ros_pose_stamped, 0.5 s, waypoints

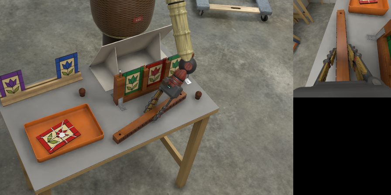R 787 -226 31, 16 -67 -73, -97 -23 -1, 41. Base. Camera 1642 -870 1354, -54 38 -75, 48 87 9
pose: {position: {x: 0.7869, y: -0.2263, z: 0.0305}, orientation: {x: 0.728, y: -0.578, z: 0.291, w: 0.226}}
gripper: {position: 0.0413}
base: {forward: 0.0000, left: 0.0000, turn_left: 0.000}

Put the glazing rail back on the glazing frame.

pose: {position: {x: 0.7867, y: -0.2262, z: 0.0571}, orientation: {x: 0.728, y: -0.578, z: 0.291, w: 0.226}}
gripper: {position: 0.0318}
base: {forward: 0.0000, left: 0.0001, turn_left: 0.000}
